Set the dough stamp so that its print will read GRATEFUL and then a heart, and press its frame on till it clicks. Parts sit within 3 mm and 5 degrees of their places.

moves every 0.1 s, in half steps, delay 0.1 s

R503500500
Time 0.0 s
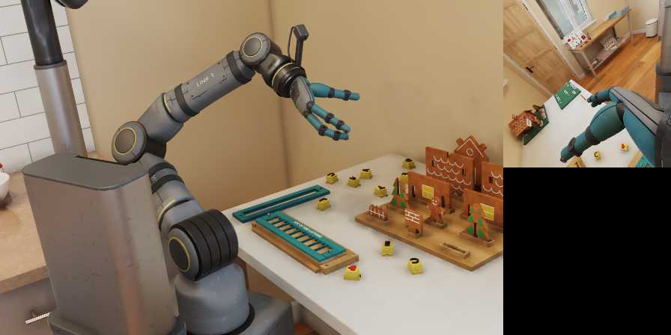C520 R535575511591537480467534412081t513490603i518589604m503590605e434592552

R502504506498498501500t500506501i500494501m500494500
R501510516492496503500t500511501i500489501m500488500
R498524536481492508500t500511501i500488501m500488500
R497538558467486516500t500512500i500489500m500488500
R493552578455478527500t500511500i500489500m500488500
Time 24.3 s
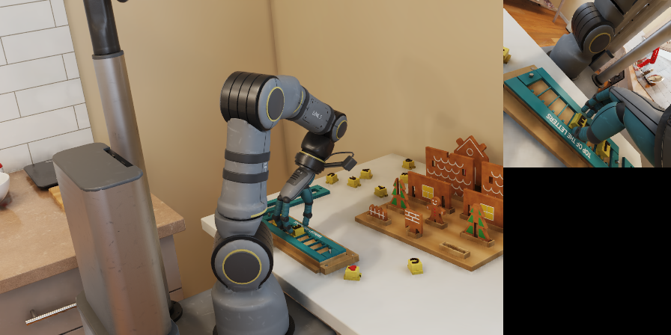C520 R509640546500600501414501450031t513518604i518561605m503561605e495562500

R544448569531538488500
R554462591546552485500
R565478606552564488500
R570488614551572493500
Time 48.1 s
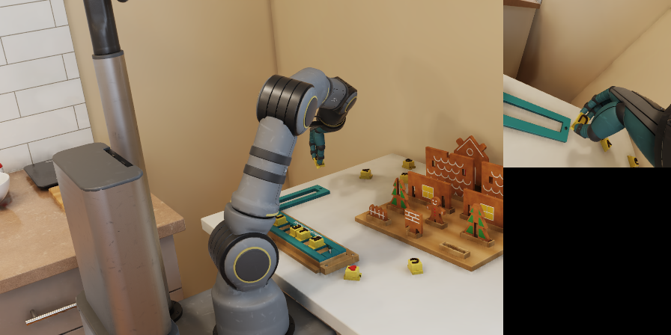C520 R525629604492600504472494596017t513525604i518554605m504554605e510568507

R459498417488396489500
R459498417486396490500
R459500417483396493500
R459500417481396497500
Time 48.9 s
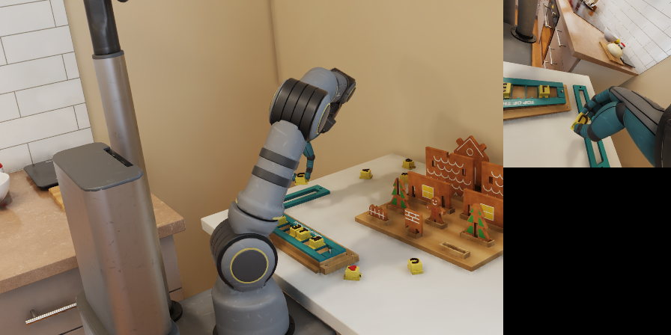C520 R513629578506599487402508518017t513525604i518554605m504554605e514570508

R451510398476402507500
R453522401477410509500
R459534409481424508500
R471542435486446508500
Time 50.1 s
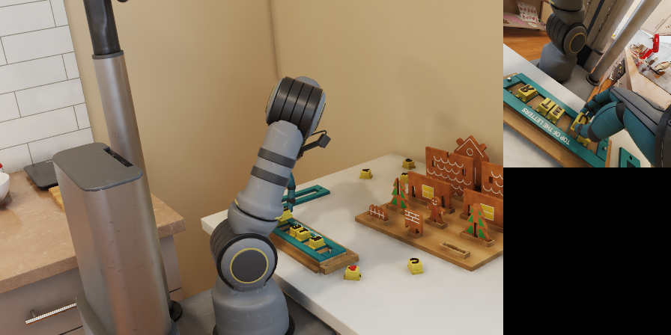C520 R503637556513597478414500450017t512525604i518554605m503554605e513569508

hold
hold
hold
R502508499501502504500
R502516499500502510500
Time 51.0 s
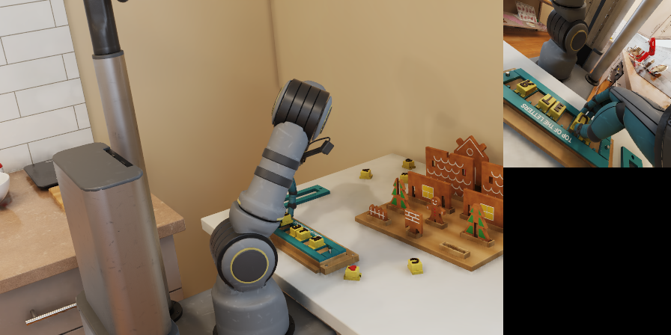C520 R503640556508597478413496450017t513525604i518554605m503554605e515571508

R502516499
R502514499
R502510499
hold
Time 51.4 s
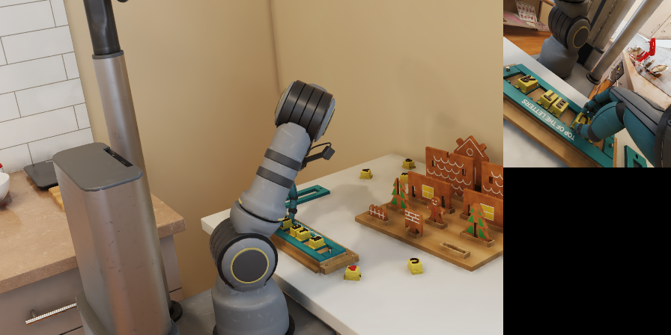C520 R503643556508597478413496450017t513525604i518554605m503554605e517572509

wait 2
R502502499t501509497i500494498m500497499
R502504499t501500500i500499500m500499500
Rt500499500i500501500m500501500
R502502499t500499500i500502500m500502500
R502498499t500499500i500502500m500503500
R502492499t500498500i500503500m500504501
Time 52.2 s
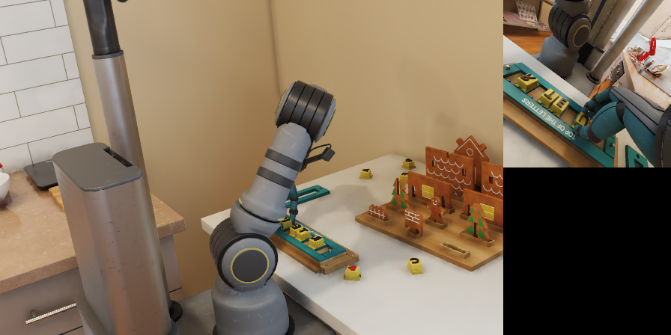C520 R503644556508597478413496450021t513522604i518557605m503556604e517572509

R502482499t500495500i500504500m500506501
R503472500500502500500
R515452511502514496500
R534436528505530494500i500501500
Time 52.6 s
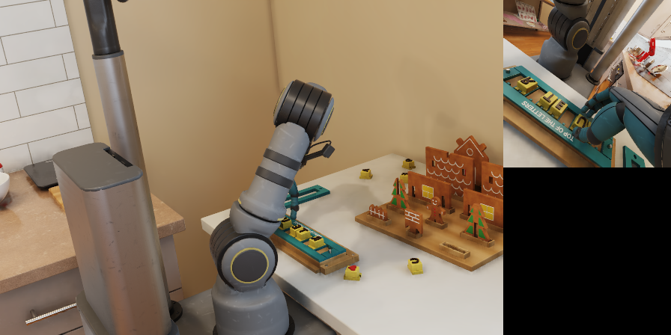C520 R503641556508597478413496451030t512518604i518560605m503561605e516571509

R560436551510550490500t500499501
R583450569514568488500
R597468579516580489500
R602484583521588488500
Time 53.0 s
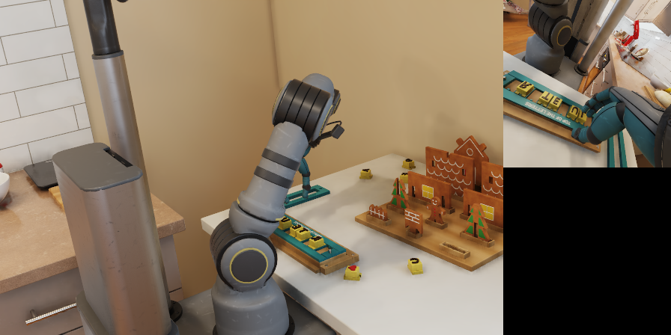C520 R513632566507598482402504480032t512517605i518561605m503561605e517571508

R601492581523594491500
R597496579526596492500
R593498574525598494500
R592498572527598496500
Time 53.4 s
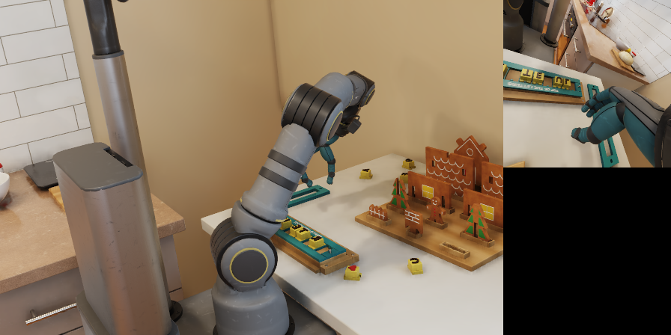C520 R528631579505599491405507530032t512517605i518561605m503561605e520573507

R588500570526600499500
R587500569528600502500
R584500568526600506500
R586500567527600508500
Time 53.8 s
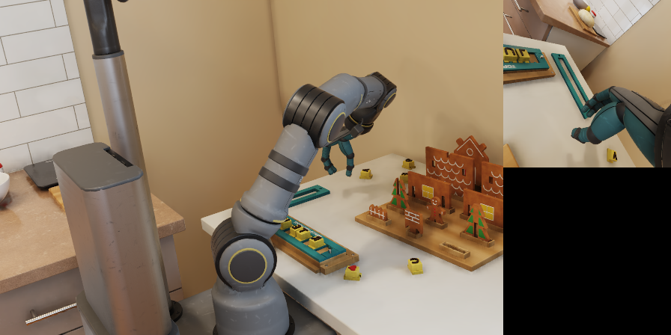C520 R539631589502600501428501569032t512517605i518561605m503562605e520573506

R584500568525600512500
R584500568525600514500
R584500568524600517500
R584500568523600518500
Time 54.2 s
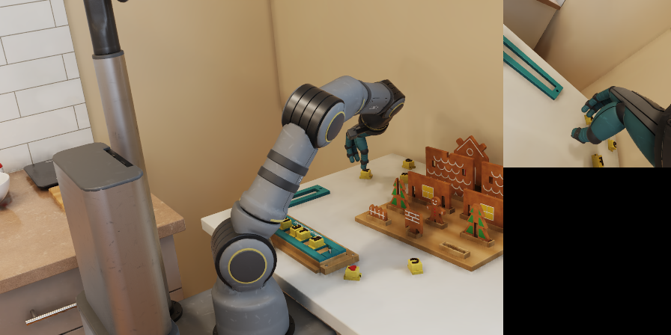C520 R553631602499599514479486597032t512517605i518561605m503562605e520573506

R585500570522598521500
R588500573522598524500
R592502575521596527500
R594502578519594528500
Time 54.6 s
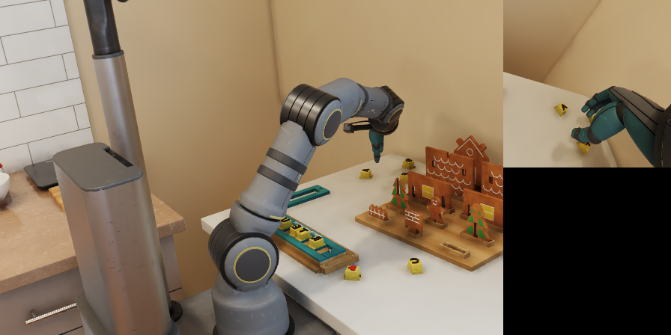C520 R564631611497597524526478594032t512517605i518561605m503562605e519574510

R600508584516592530500
R601512588515588529500
R593528584511578526500
R576544574508566521500
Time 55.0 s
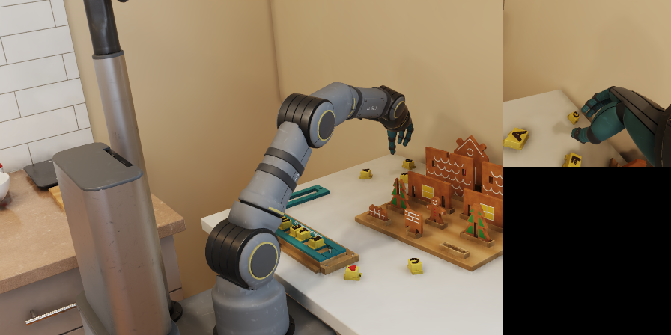C520 R581633626494594534573481565032t512517605i518561605m503562605e518584531

R548550552505548514500
R526548530503530508500
R510534515
hold
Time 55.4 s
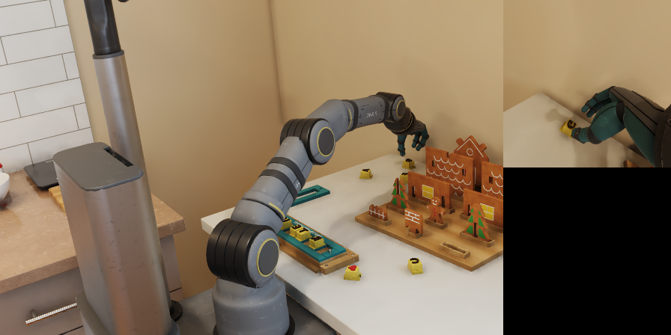C520 R587640633495593537586485548032t512517605i518561605m503562605e518596540

R501508502
R502502499500502500500
R500500497
hold
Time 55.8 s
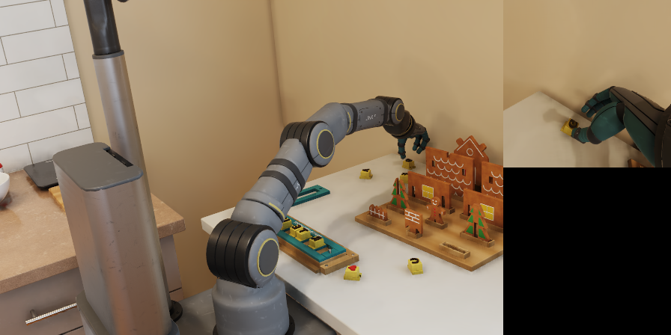C520 R587641633496593537587485547032t512517605i518561605m503562605e518597541

hold
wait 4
R501514504500498500500
R500528510500496500500
R499540513
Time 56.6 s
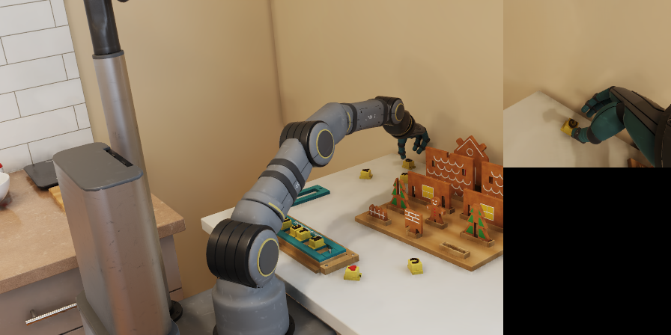C520 R587641633496593537587485547032t512517605i518561605m503562605e518597541

R498540514t500504500i500498500m500497500
R498530511t500506500i500492500m500491500
R499520508t500506500i500490500m500490500
Rt500506500i500495500m500495500
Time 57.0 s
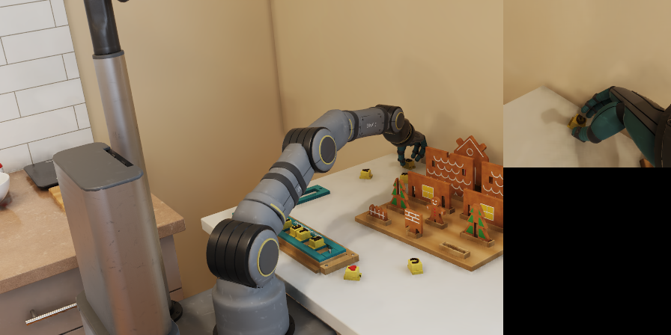C520 R587647636495593537586485548026t512520605i518558605m503558605e519601542

Rt500505500i500496500m500496500
Rt501507498i499496499m500498499
R502502499t501514495i499491497m500495498
Rt502520493i499487495m500493497
hold
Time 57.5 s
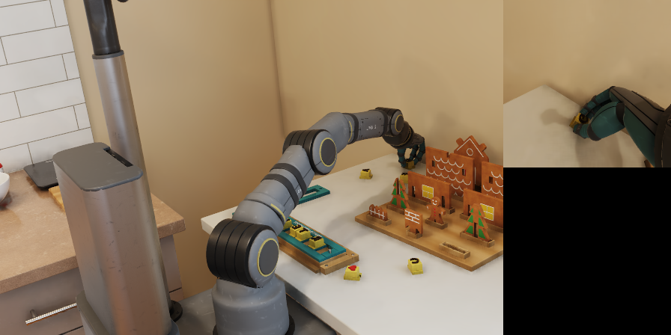C520 R587649636495593537586485548016t513524605i518553605m503553605e519602543

Rt501520493i500486495m501492497
hold
R502498499i499487495
R499486498
